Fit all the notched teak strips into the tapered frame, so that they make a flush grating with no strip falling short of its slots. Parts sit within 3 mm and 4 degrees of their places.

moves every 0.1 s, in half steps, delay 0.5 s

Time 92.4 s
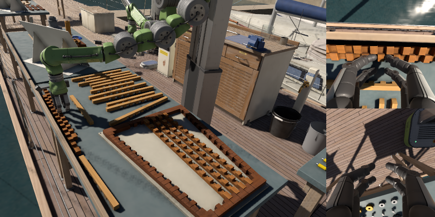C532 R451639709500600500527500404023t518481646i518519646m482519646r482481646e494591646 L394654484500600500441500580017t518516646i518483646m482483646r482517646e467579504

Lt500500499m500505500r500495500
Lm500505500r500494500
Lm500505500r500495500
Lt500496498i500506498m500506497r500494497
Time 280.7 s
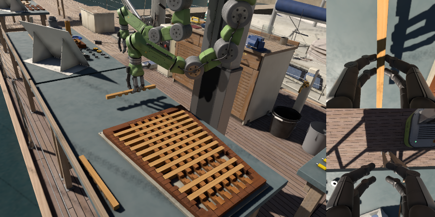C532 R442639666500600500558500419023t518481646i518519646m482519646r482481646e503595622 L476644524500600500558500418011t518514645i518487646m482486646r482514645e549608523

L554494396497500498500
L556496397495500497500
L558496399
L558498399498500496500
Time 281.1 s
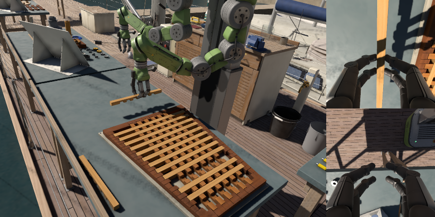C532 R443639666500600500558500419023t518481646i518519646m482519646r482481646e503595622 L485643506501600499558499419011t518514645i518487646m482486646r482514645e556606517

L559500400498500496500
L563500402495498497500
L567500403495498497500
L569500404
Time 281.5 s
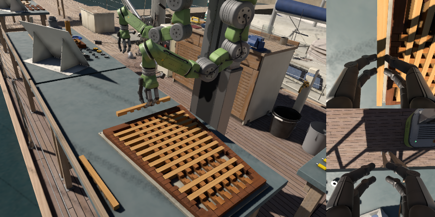C532 R442639666500600500558500419023t518481646i518519646m482519646r482481646e503595622 L496641484502600498558497419011t518514645i518487646m482486646r482514645e563605512

L569500407497500498500
L571502408495500497500
L572504406495500497500
L571504408497500498500
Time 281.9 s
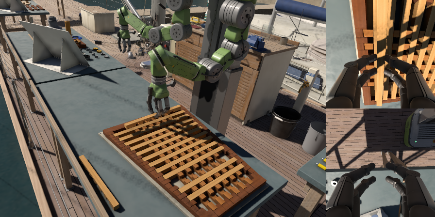C532 R442639666500600500558500419023t518481646i518519646m482519646r482481646e503595622 L509642464504600496559495419011t518514645i518487646m482486646r482514645e566604507

L571504408497500498500
L571506408495500497500
L572508409
L571510411495500497500
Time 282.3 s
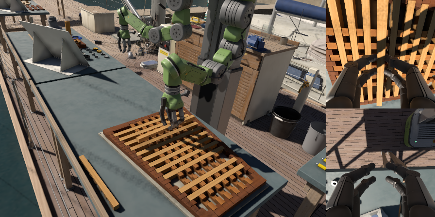C532 R442639666500600500558500419023t518481646i518519646m482519646r482481646e503595622 L523642444506600495559492419011t518514645i518487646m482486646r482514645e568603501

L567512413
L555510426497498498500
L541506446
L523502472
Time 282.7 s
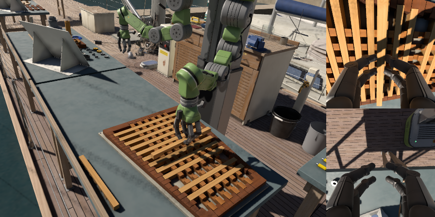C532 R442639666500600500558500419023t518481646i518519646m482519646r482481646e503595622 L537643424508599493559490420011t518514645i518487646m482486646r482514645e570603492

L509498491
hold
hold
hold
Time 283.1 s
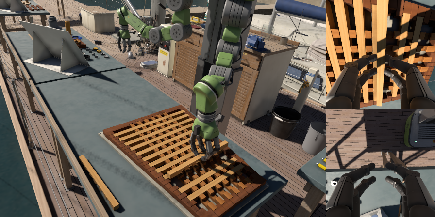C532 R443639666500600500558500419023t518481646i518519646m482519646r482481646e503595622 L551646407510599492559488420011t518514645i518487646m482486646r482514645e572601482

hold
L502502501
L502506501
L500510500497502500500
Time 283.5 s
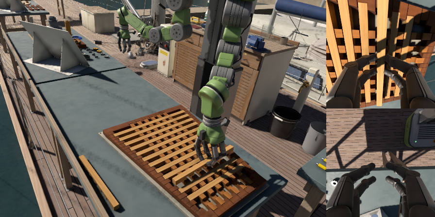C532 R443639666500600500558500419023t518481646i518519646m482519646r482481646e503595622 L554646403510599491559487420011t518514645i518487646m482486646r482514645e572601479

L500510500
L500510500500500500500
L497506498
L495504497499500502500
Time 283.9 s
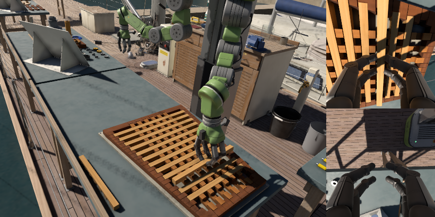C532 R443639666500600500558500419023t518481646i518519646m482519646r482481646e503595622 L554646403510599491559487420011t518514645i518487646m482486646r482514645e572601479

L497506498498500503500
L499506502
L501506506503500502500
L501508506507500505500
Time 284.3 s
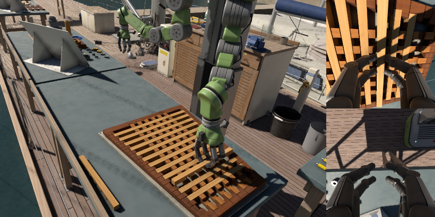C532 R443639666500600500558500419023t518481646i518519646m482519646r482481646e503595622 L554648403510599490558486420011t518514646i518487646m482486645r482514645e572602480

L503508500510500507500
L506510499513500509500
L506510499513500509500
L506508499511500508500
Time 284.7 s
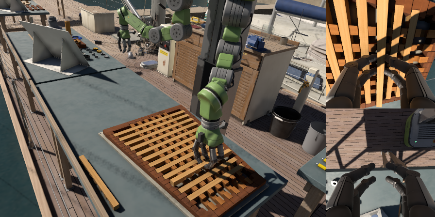C532 R443639666500600500558500419023t518481646i518519646m482519646r482481646e503595622 L553649402508599489559486420011t518514645i518487646m482486645r482514645e572602480

hold
hold
R519490518 L503500500t501477487i500533481m500533481r500468482e498512496
R539482538 Lt500489496i500516494m500516494r500485494e500512500
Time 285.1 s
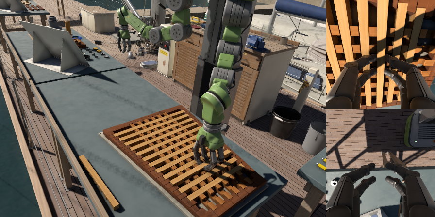C532 R443639666500600500558500419023t518481646i518519646m482519646r482481646e503595622 L553651402504600496559494420011t518514645i518487646m482486646r482514645e573601478

R561486559 Lt500501500i500500501m500500501r500500501
R573494570 L503496502i500499500m500499500r500501500
R566510562 L502494501t500502499i500499499m500499499r500502499
R549516545 L500490500t500501500i500499499m500499499r500501499
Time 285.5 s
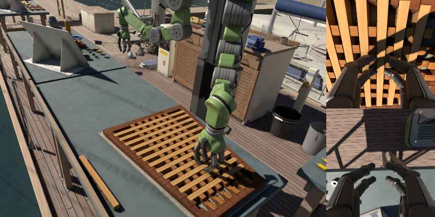C532 R443639666500600500558500419023t518481646i518519646m482519646r482481646e503595622 L553652402500600501559500419011t518514645i518487646m482486646r482514645e574600475

R527512524 L492470501t500501500
L478452504
L443454511i500498500m500498500r500501500
L411468515500498500500t500501500i500497500r500502501
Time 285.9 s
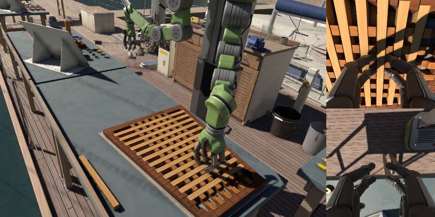C532 R451636675500600500558500419023t518481646i518519646m482519646r482481646e507594625 L553652402500600500559500419014t518515646i518485647m482485647r482515646e574602475

R500500503 L391478518
L386486519500496500500t500502501m500498501r500502501
R502500501 L387492520
L389494521500498503500
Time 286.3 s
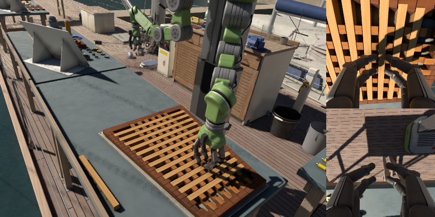C532 R460639682500600500558500419023t518481646i518519646m482519646r482481646e509595626 L552648402500600500559500420017t518517646i518484646m482484646r482517645e573599474

L389496521
L390500522499498502500
L390506522499496502500
L393512522
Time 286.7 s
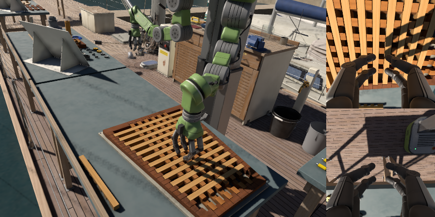C532 R460639683500600500558500419023t518481646i518519646m482519646r482481646e509595626 L530642406501600500561500421021t518518646i518481646m482482646r482518646e563596473

L412514520
L435512515
L468506507
hold
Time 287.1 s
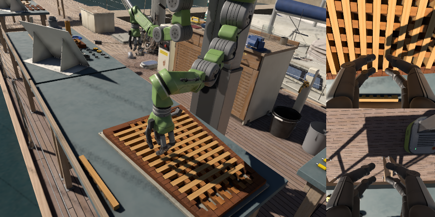C532 R460639683500600500558500419023t518481646i518519646m482519646r482481646e509595626 L506641410501600501562500421023t518520647i518481646m482481647r482519646e550591471

hold
hold
L503498500499498502500
hold
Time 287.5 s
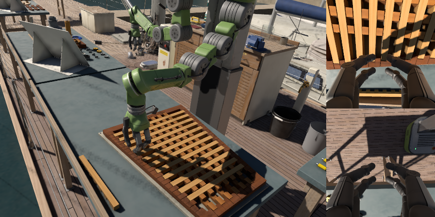C532 R460639683500600500558500419023t518481646i518519646m482519646r482481646e509595626 L487644414501600501563500422023t518520647i518481646m482481647r482519646e539585470

R500500500 L502500501
R499500502
hold
hold
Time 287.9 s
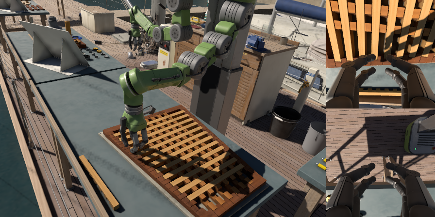C532 R460639683500600500558500419023t518481646i518519646m482519646r482481646e509595626 L485644414500600500563500422023t518520647i518481646m482481647r482519646e538585470

hold
B503501500
B512503500
B524506500
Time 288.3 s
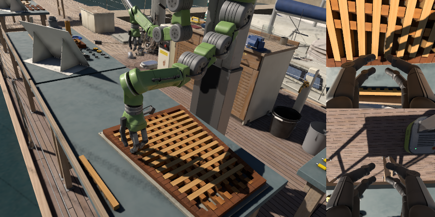C532 R459639683500600500558500419023t518481646i518519646m482519646r482481646e509595627 L485644414500600500564500423023t518520647i518481646m482481647r482519646e539585470

B535509500
B544511500
B549512500
B549512499
B544512499
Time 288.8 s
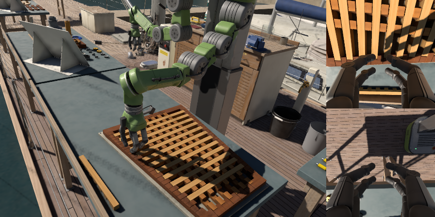C532 R459639682500600500558500419023t518481646i518519646m482519646r482481646e507595625 L485644414500600500564500423023t518520647i518481646m482481647r482519646e537585469

B536510500
B525507500
B513503500
hold
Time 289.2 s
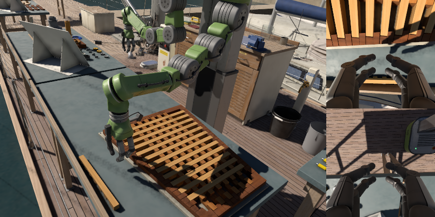C532 R447639668500600500558500419023t518481646i518519646m482519646r482481646e496595612 L473645400500600500564500423023t518520647i518481646m482481647r482519646e526585456

hold
hold
hold
hold
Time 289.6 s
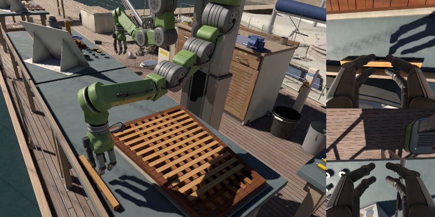C532 R436639655500600500558500419023t518481646i518519646m482519646r482481646e486595599 L462645386500600500563500423023t518520647i518481646m482481647r482519646e516586443

hold
hold
hold
hold
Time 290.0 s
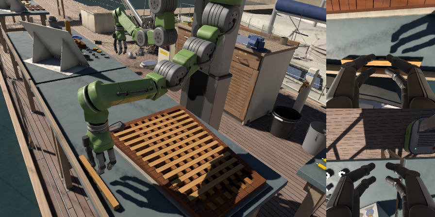C532 R437639656500600500558500419023t518481646i518519646m482519646r482481646e485595599 L462644387500600500563500423023t518520647i518481646m482481647r482519646e515586443

hold
L501504498495500507500
L499512494490500515500
L497524490484500518500
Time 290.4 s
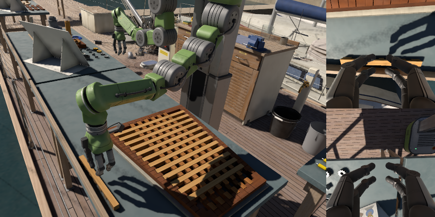C532 R436639655500600500558500419023t518481646i518519646m482519646r482481646e485595599 L461645386500600500563500423023t518520647i518481646m482481647r482519646e515585443

L494532491484500518500
L495536494491500513500
L498534496
L500522497
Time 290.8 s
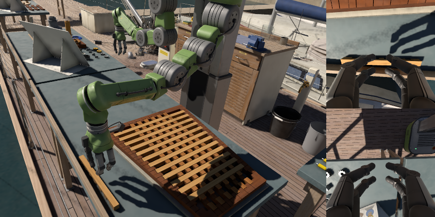C532 R436639655500600500558500419023t518481646i518519646m482519646r482481646e485595599 L461644386498600499563500423023t518520647i518481646m482481647r482519646e516586443

L503508500
L508502506
L515502510
L520500514
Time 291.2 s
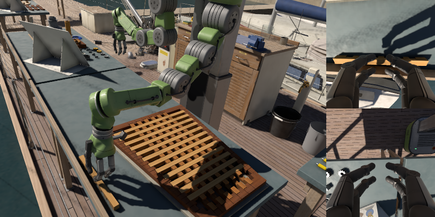C532 R436639655500600500558500419023t518481646i518519646m482519646r482481646e485595599 L460651385487599490563500423023t518520647i518481646m482481647r482519646e520595447

L521500515
L523502516
L521498515
L513484509502500497500
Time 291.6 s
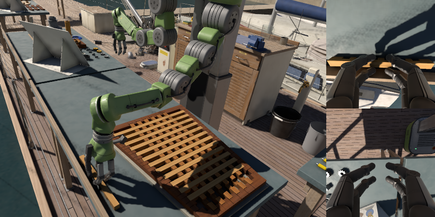C532 R436639655500600500558500419023t518481646i518519646m482519646r482481646e485595599 L459654384486598489563501423023t518520647i518481646m482481647r482519646e521596448

L506466502503500495500
L501460498508500489500
L500464497514500483500
L498468499514500483500
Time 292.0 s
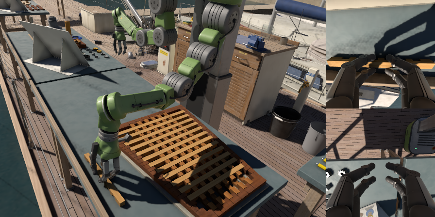C532 R436639655500600500558500419023t518481646i518519646m482519646r482481646e485595599 L464654388486598489563500423023t518520647i518481646m482481647r482519646e524600451

L500476500512500487500
L502486501
hold
L504498501
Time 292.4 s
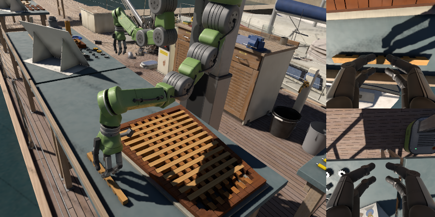C532 R436639655500600500558500419023t518481646i518519646m482519646r482481646e485595599 L465649389490599492563500423023t518520647i518481646m482481647r482519646e523598450

hold
L503498500500504500500
L505498496500518500500
L507496493500534500500
